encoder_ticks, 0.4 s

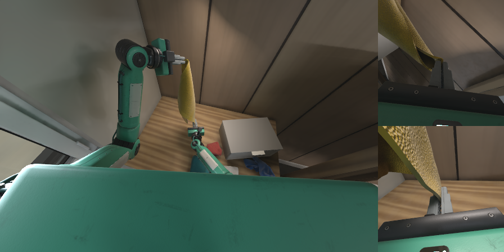R joints 9 -2 -36 63 -108 -29 118, 646 -10 934, 99 12 -11, 12 -99 1, 3. L joints 37 7 -15 120 39 -88 117, 624 61 1405, 65 -63 -44, 63 11 77, 2. Torso joints 926. Base. Head 3 58. Camera 124 4 1703, 53 3 -85, 5 -100 0
2155,2028,1643,2760,821,1713,3388,3,2467,2128,1883,3416,2489,1051,3377,2,926,0,0,2048,2082,2707

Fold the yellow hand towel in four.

2148,2040,1631,2798,919,1693,3286,1,2456,2135,1900,3423,2509,1060,3367,0,926,0,0,2048,2080,2707
